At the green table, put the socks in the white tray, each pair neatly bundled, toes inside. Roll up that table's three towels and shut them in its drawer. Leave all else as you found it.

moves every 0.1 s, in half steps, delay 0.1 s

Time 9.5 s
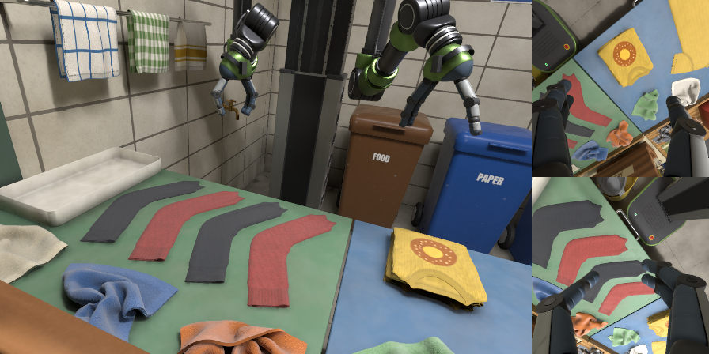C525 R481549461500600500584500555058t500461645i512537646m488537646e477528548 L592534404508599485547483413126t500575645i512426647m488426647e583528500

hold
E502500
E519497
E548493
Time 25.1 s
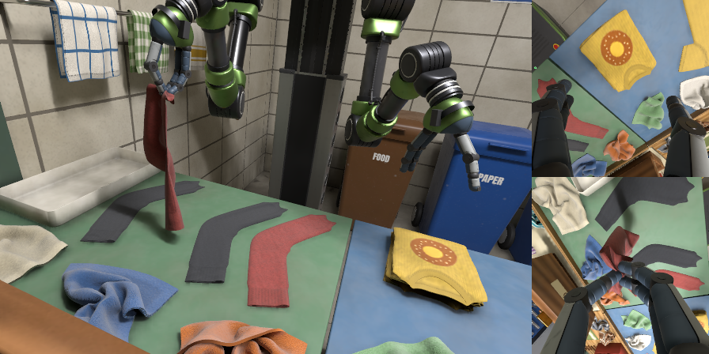C525 R448526410487598485562520576000t500493645i512506647m488504646e473545480 L594557391507599485542483411126t500575645i512426647m488426647e583561480

R525458426498480501500 L502486490
R545466418498478501500 L502486490
R569470411498476501500 L503486489498502501500
R585476407498476501500 L503488487
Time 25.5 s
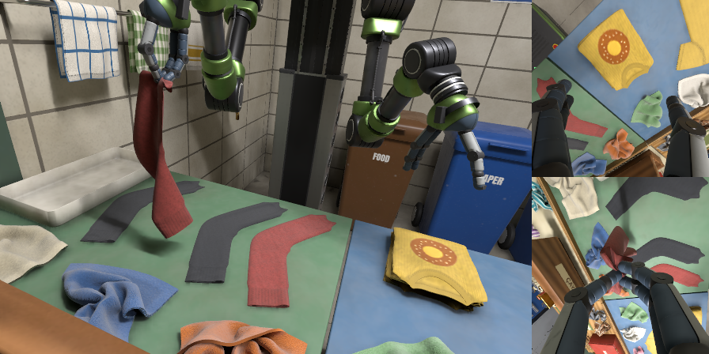C525 R453520398488598483552520583000t500493645i512506647m488504646e474537471 L594555389507599485541483411126t500575645i512426647m488426647e583561477

R595480408499476498500 L503486487
R596486412499478498500 L501486488500502500500
R595492417499478498500 L501486488
R591496424497480499500 L500486491500504500500
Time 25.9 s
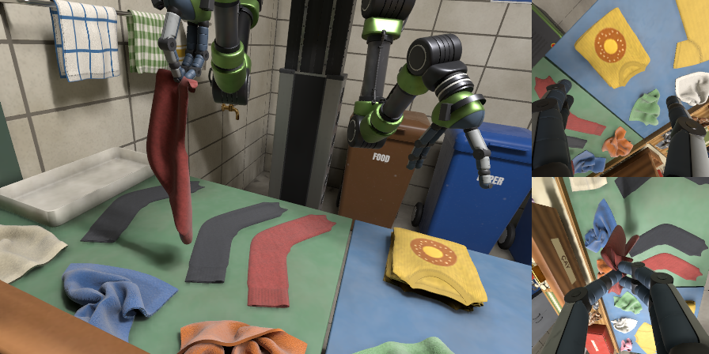C525 R468517382491598482541520589000t500494645i512506647m488504646e481530464 L594553387507599484541483410126t500575645i512426647m488426647e583560474

R589498429497482499500 L502486490
R589498434497484499500 L502486490
R589500436498484501500 L501486488
R586500440498486501500 L501486488
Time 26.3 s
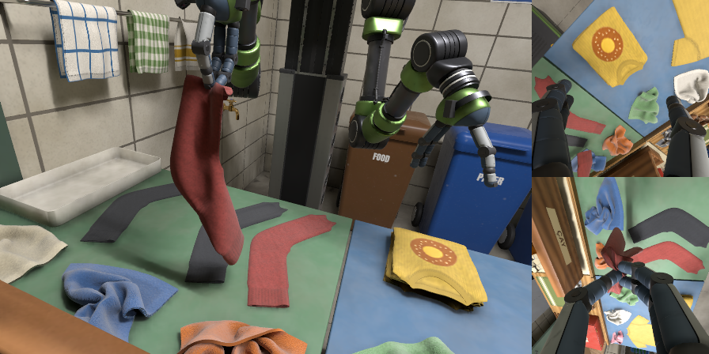C525 R482517370493598481532521592000t500494645i512506647m488504646e487524459 L595551385507599484539483410126t500575645i512426647m488426647e583560471

R582500444500486500500 L499486489499502498500
R575500450499488498500 L500488491
R568500458499490498500 L501488493
R562500463497492499500 L501488493500502500500
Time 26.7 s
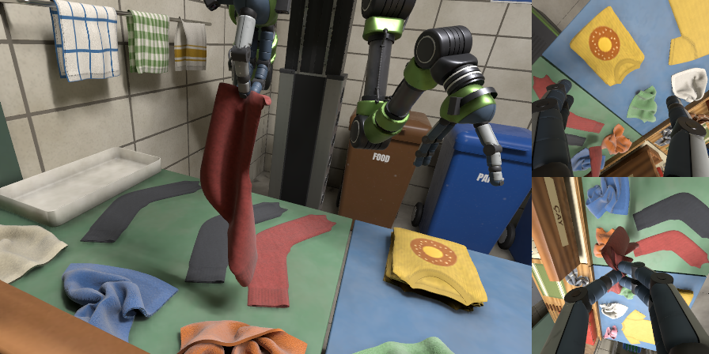C525 R496517360494598481525520595000t500494645i512506647m488504646e493518456 L595549383507598484538483409126t500575645i512426647m488426647e583559468

R554502470497494499500 L499488494
R548500475497494499500 L500490496
R540502482 L498492496
R531500486500496500500 L499494498
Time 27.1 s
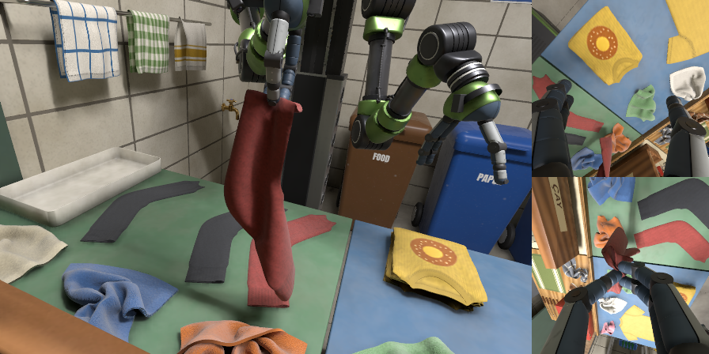C525 R505518355495598480522521595000t500494645i512506647m488504646e497514454 L595548381507599484538483409126t500575645i512426647m488426647e583558466

R522500491
R515500494 L500496500
R510498497499498498500
R506498499 L498496501
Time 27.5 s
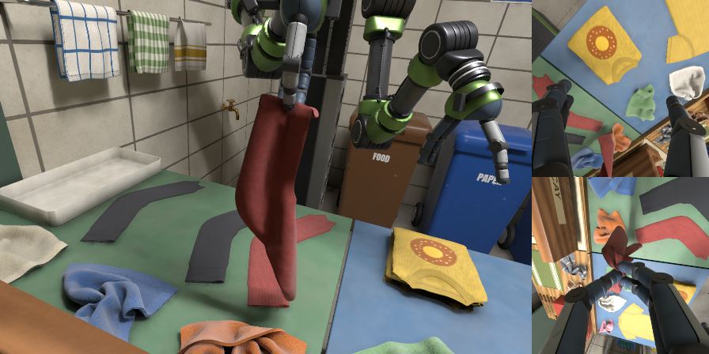C525 R509518353495598480520520596000t500494645i512506647m488504646e499512453 L595548380507599484538483409126t500575645i512426647m488426647e583558465

hold
hold
hold
hold
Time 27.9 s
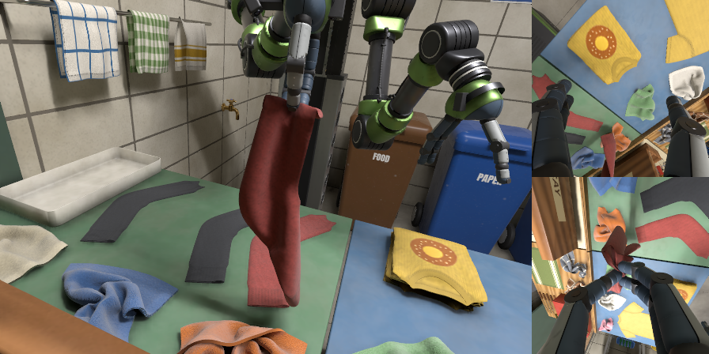C525 R509518352496598480520521596000t500494645i512506647m488504646e499512453 L595547380507599484538483409126t500575645i512426647m488426647e583558465

hold
hold
R497496504
hold
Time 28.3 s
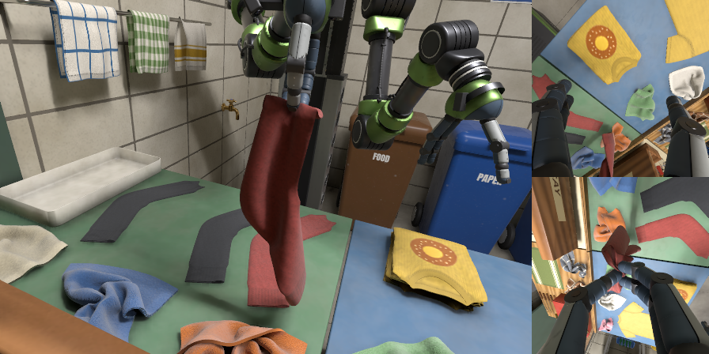C525 R509518352496598480520521596000t500494645i512506647m488504646e499512453 L595547380507599484538483409126t500575645i512426647m488426647e583558465

hold
hold
R498498505
hold
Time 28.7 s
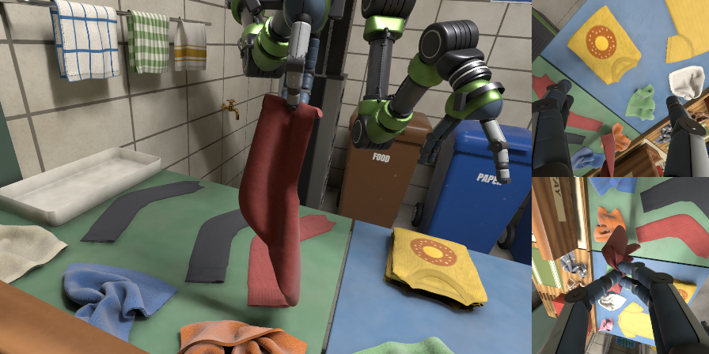C525 R509518352496598480520521596000t500494645i512506647m488504646e499512453 L595547380507599484538483409126t500575645i512426647m488426647e583558465

hold
hold
hold
hold
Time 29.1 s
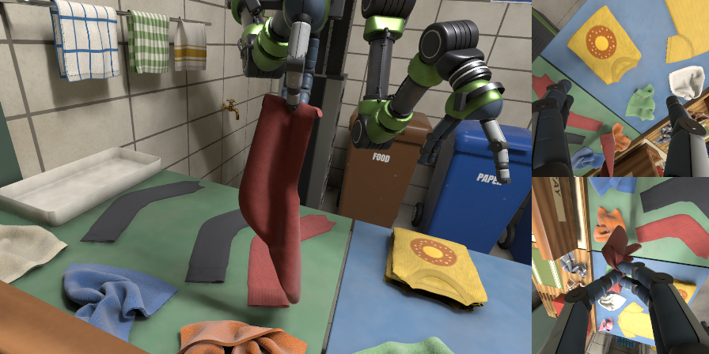C525 R509518353496598480520521596000t500494645i512506647m488504646e499512453 L595547380507599484538483409126t500575645i512426647m488426647e583558465

hold
hold
hold
hold
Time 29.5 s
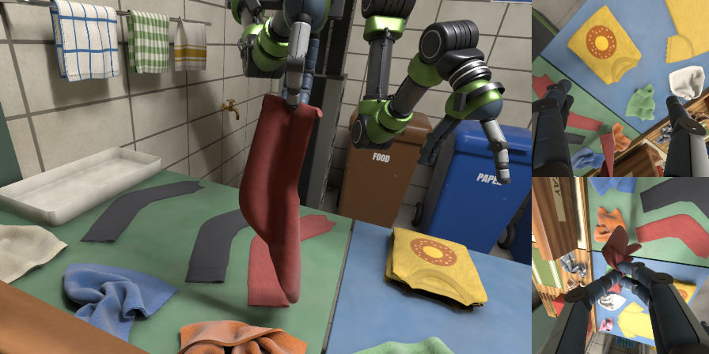C525 R509518353496598480520521596000t500494645i512506647m488504646e499512453 L595547380507599484538483409126t500575645i512426647m488426647e583558465

hold
hold
hold
hold
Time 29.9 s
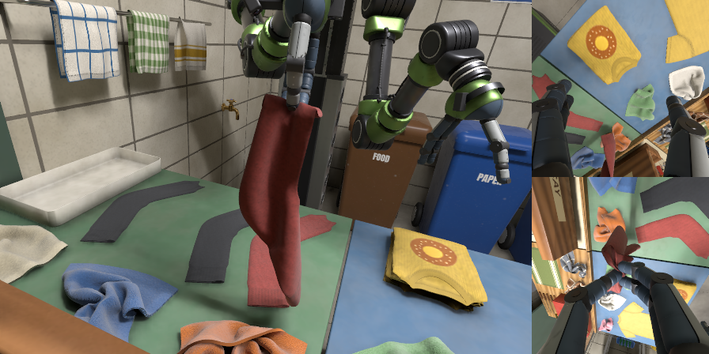C525 R509518353496598480520521596000t500494645i512506647m488504646e499512453 L595547380507599484538483409126t500575645i512426647m488426647e583558465

R497498504500502500500
R497498504503506501500
R497500504503510501500
R499502503504516500500
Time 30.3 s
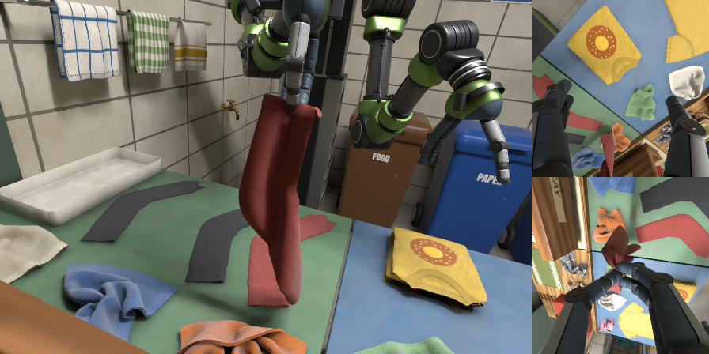C525 R509518353495598480522520596000t500494645i512506647m488504646e499511453 L595547380507599484538483409126t500575645i512426647m488426647e583558465

R498502501504524498500
R496504502505530497500
R496504502507536496500
R496506502509540495500
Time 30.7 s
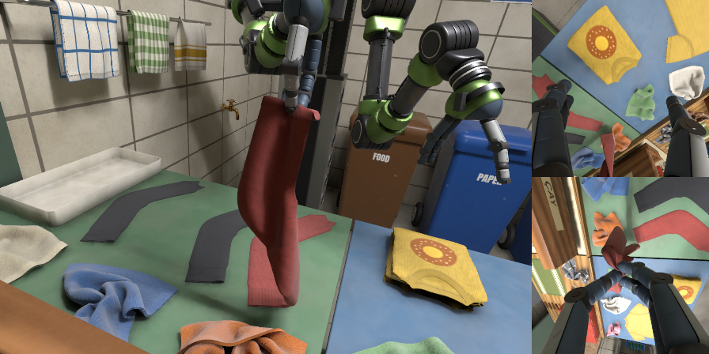C525 R509519352494598484534517592000t500494645i512506647m488504646e500508452 L595547380507599484538483409126t500575645i512426647m488426647e583558465

R497506504509544495500
R495506503509546495500
R496506505509546495500
R495506503509546495500
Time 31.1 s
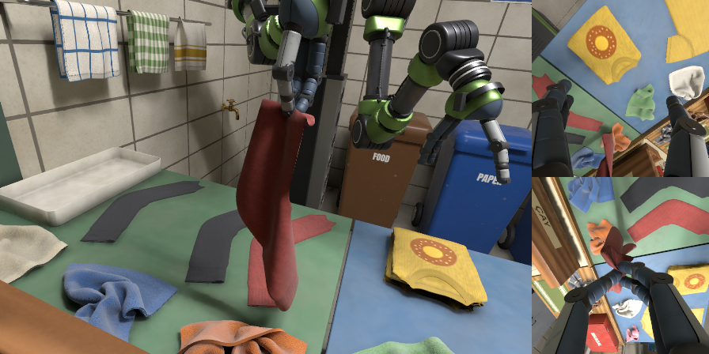C525 R509520352494599490556511582000t500494645i512506647m488504646e502500449 L595547380507599484538483409126t500575645i512426647m488426647e583558465

R495506503508546494500
R495506503508544494500
R495506503507542492500
R496504505505538493500
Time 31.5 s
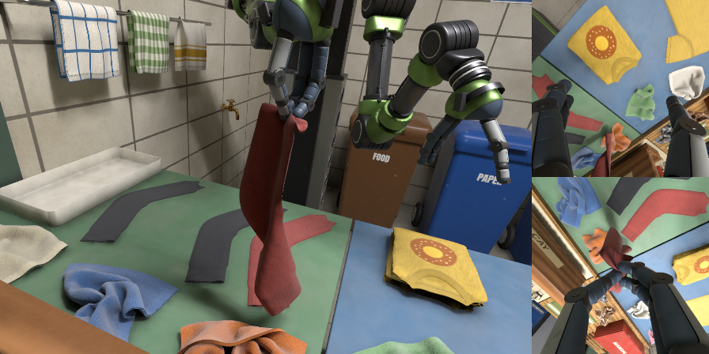C525 R508522352495600497575506566000t500494645i512506647m488504646e503490446 L595547380507599484538483409126t500575645i512426647m488426647e583558465

R496504505503532494500
R496502505502526495500
R496500505503520496500
R497500506
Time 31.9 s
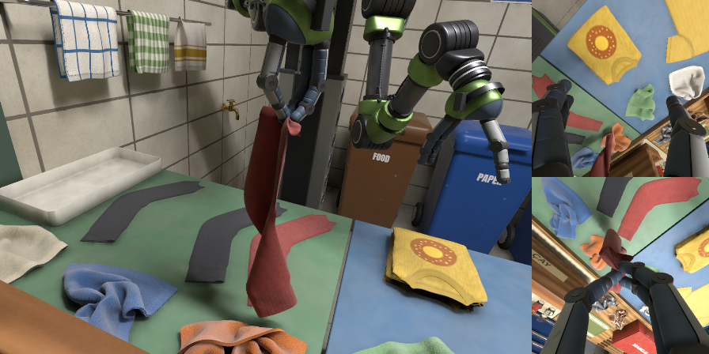C525 R508523352499600499586501551000t500494645i512506647m488504646e503482444 L595547380507599484538483409126t500575645i512426647m488426647e583558465

R497498506501508497500
hold
R498498505
hold
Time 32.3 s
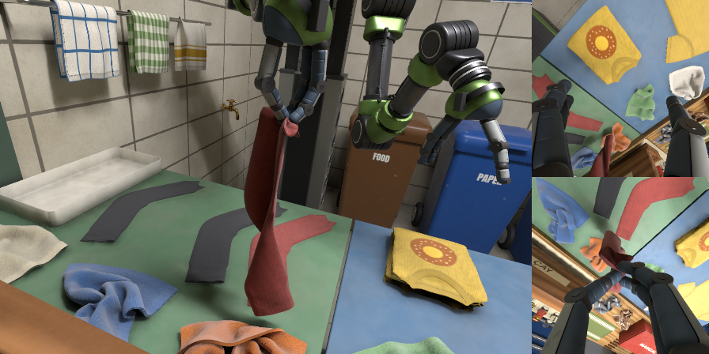C525 R508523352500600500588500547000t500494645i512506647m488504646e502480444 L595547380507599484538483409126t500575645i512426647m488426647e583558465

hold
hold
hold
hold
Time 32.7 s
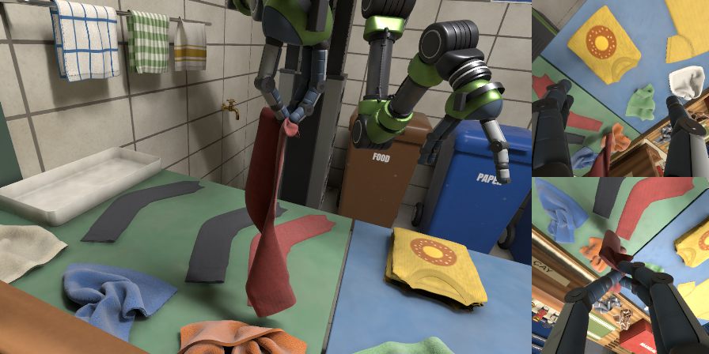C525 R508523352500600500588500547000t500494645i512506647m488504646e503480444 L595547380507599484538483409126t500575645i512426647m488426647e583558465

R497498508
hold
hold
hold
hold
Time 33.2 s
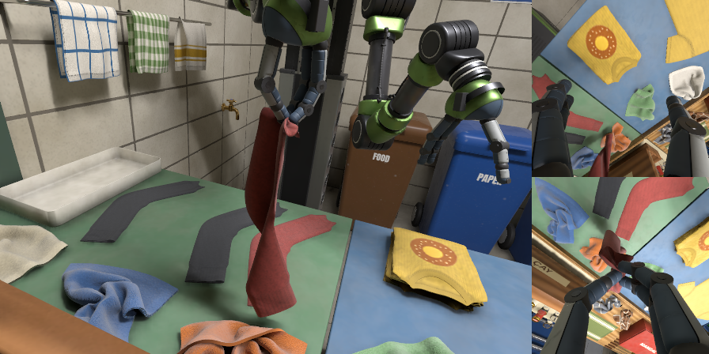C525 R508523352500600500588500547000t500494645i512506647m488504646e503481444 L595547380507599484538483409126t500575645i512426647m488426647e583558465

hold
hold
R498500505
R497502508
R497506508
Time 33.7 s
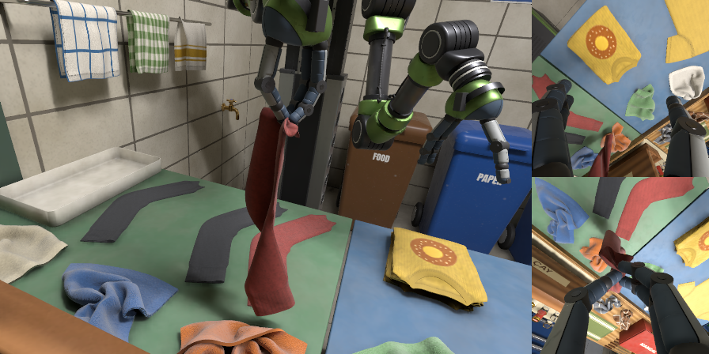C525 R508523352500600500588500547000t500494645i512506647m488504646e503481444 L595547380507599484538483409126t500575645i512426647m488426647e583558465

R496512509
R495520512500498500500
R494526514
R494534519500496500500
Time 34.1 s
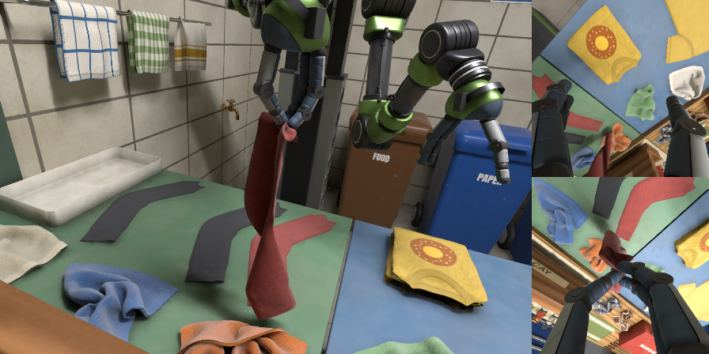C525 R507526353500600500588500548000t500494645i512506647m488504646e502486445 L595547380507599484538483409126t500575645i512426647m488426647e583558465

R493540522
R493544526500496500500
R494544528
R495542530
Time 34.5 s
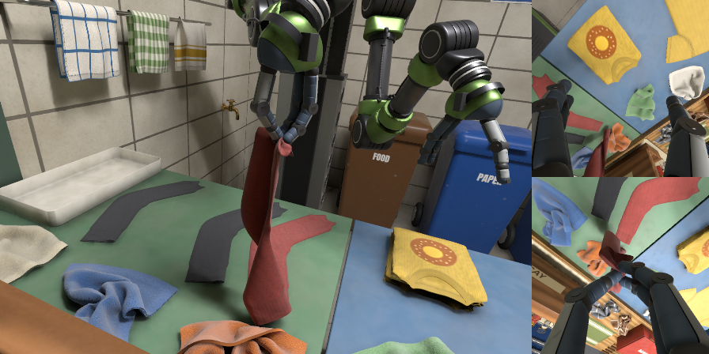C525 R506533356500600500587500550000t500494645i512506647m488504646e502496447 L595547380507599484538483409126t500575645i512426647m488426647e583558465

R497538533500498500500
R499536537
R499532541500498500500
R501530545
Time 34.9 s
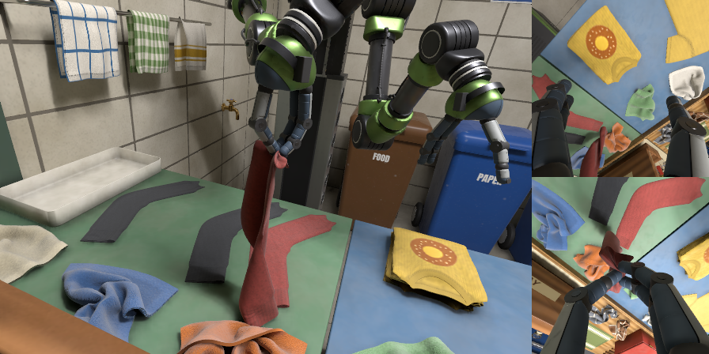C525 R506539361500600500586500551000t500494645i512506647m488504646e501507451 L595547380507599484538483409126t500575645i512426647m488426647e583558465

R502528548500498500500
R504528552
R504528552
R504528552
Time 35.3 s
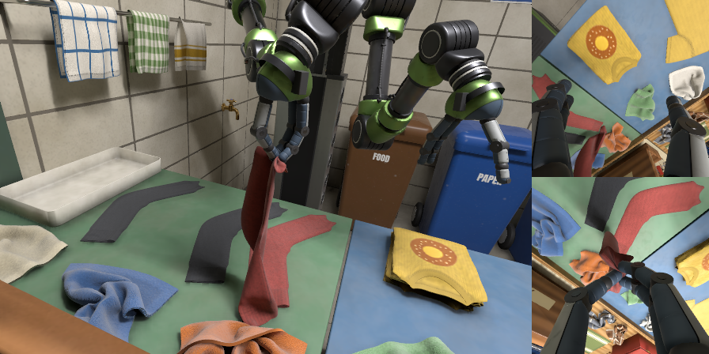C525 R507544369500600500586500551000t500494645i512506647m488504646e501517457 L595547380507599484538483409126t500575645i512426647m488426647e583558465

R503528550
R505530549500498500500
R504532547
R506532546
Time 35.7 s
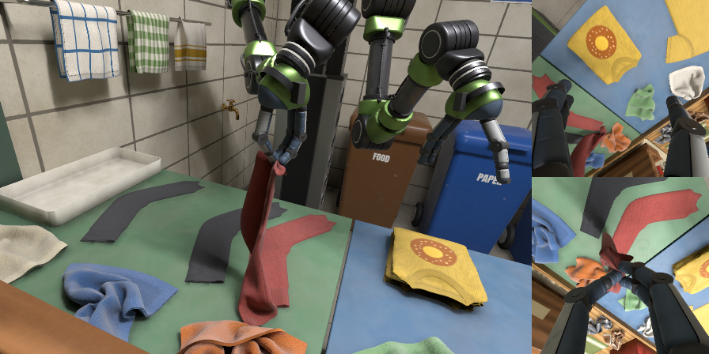C525 R508549376500600500585500552000t500494645i512506647m488504646e501526463 L595547380507599484538483409126t500575645i512426647m488426647e583558465

R505532545
R505532545
R504534543502498499500
R504532543
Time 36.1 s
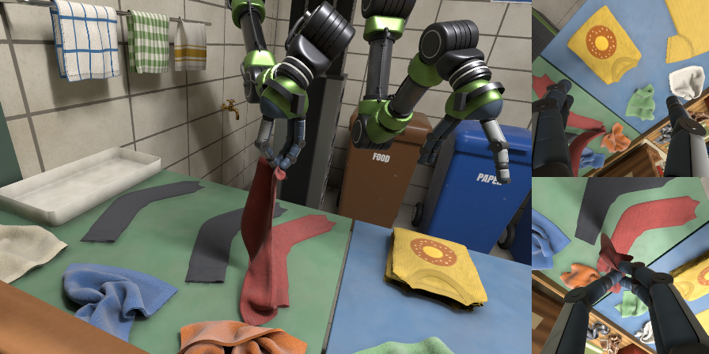C525 R509554383500600500585500552000t500494645i512506647m488504646e500532469 L595547380507599484538483409126t500575645i512426647m488426647e583558465

R503530541
R504528538
R504526534
R504520525
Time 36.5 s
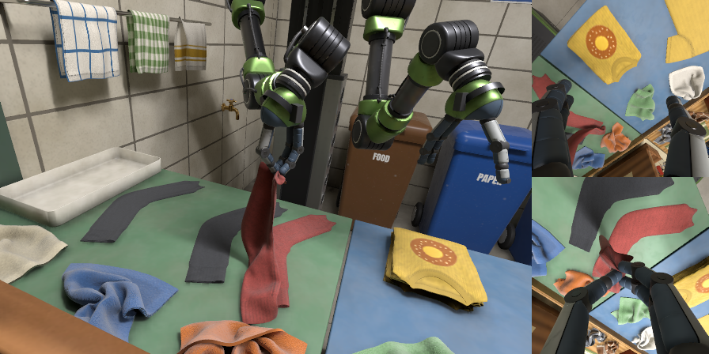C525 R510559389500600501585499553000t500494645i512506647m488504646e500537474 L595547380507599484538483409126t500575645i512426647m488426647e583558465

R503514519
R500508513
hold
R499502507
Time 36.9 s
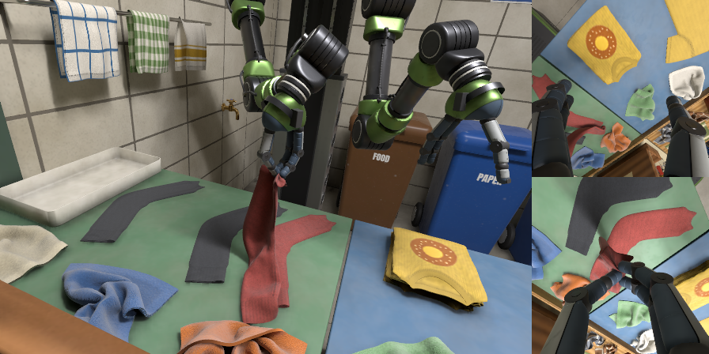C525 R510561391500600501585499553000t500494645i512506647m488504646e500539476 L595547380507599484538483409126t500575645i512426647m488426647e583558465

hold
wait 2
R498498501498500501500
hold
R498498505
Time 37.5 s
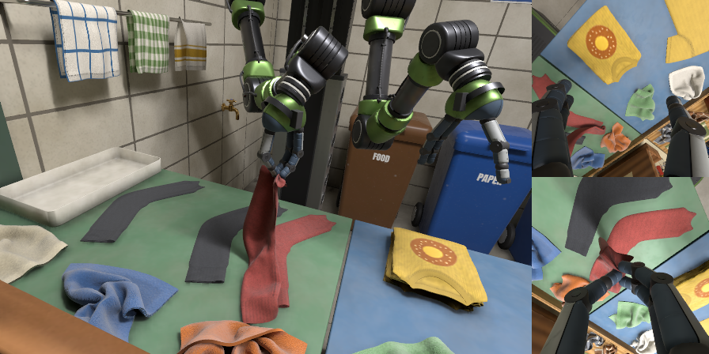C525 R510562391500600500585500553000t500494645i512506647m488504646e500539476 L595547380507599484538483409126t500575645i512426647m488426647e583558465

R500498509
R502500517
R503502528
R505506540
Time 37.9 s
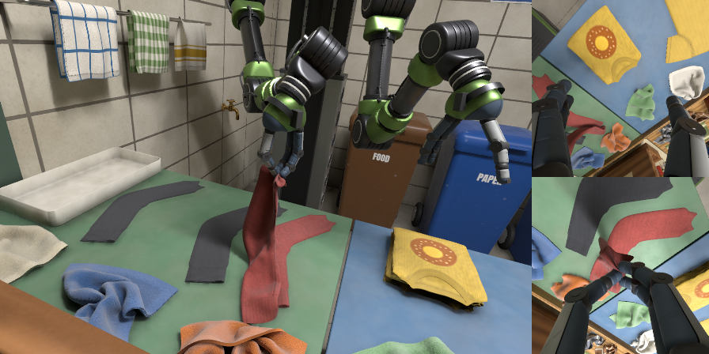C525 R510562393500600500585500553000t500494645i512506647m488504646e500541478 L595547380507599484538483409126t500575645i512426647m488426647e583558465

R508510550
R511512553
R513516552
R513518547
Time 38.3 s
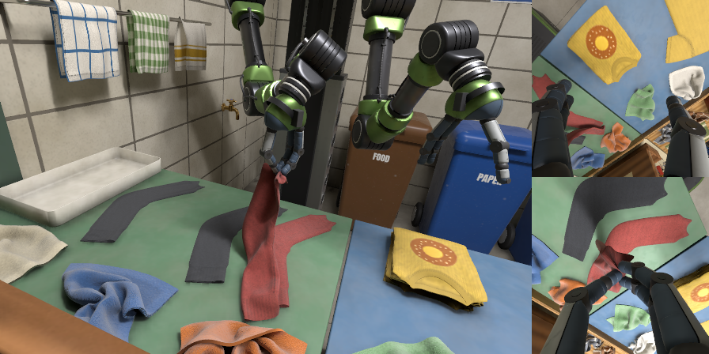C525 R512563400500600500585500553000t500494645i512506647m488504646e500545483 L595547380507599484538483409126t500575645i512426647m488426647e583558465

R514522545
R517528541
R517532538 L499498503
R519538537
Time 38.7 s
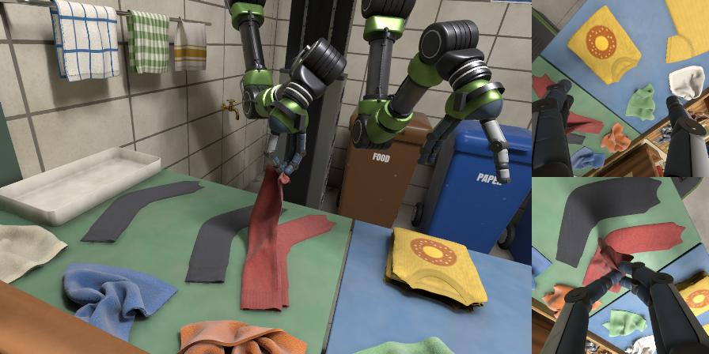C525 R515567406500600500585500553000t500494645i512506647m488504646e499548489 L595547380507599484538483409126t500575645i512426647m488426647e583558465

R522542534
R522544529
R519542524
R516536519
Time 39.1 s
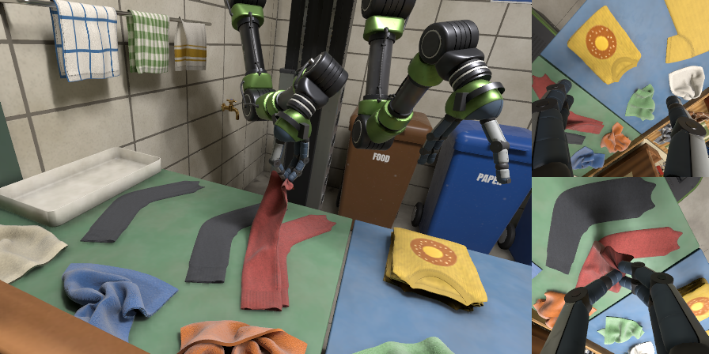C525 R518574411500600500585500553000t500494645i512506647m488504646e499551494 L595547380507599484538483409126t500575645i512426647m488426647e583558465

R511526512
R506514508
hold
hold
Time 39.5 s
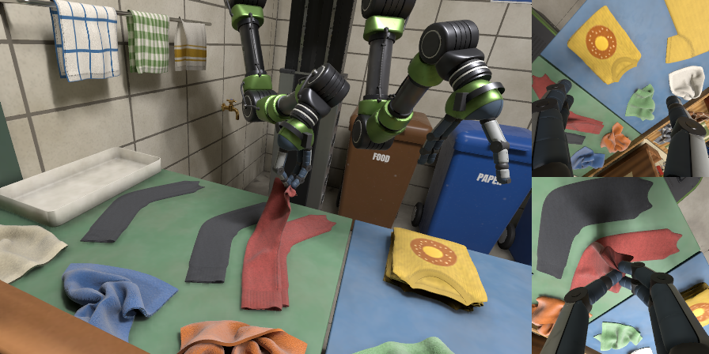C525 R520579413500600500585500553000t500494645i512506647m488504646e499552496 L595547380507599484538483409126t500575645i512426647m488426647e583558465

R499500503
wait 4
R500498500
R499498498
hold
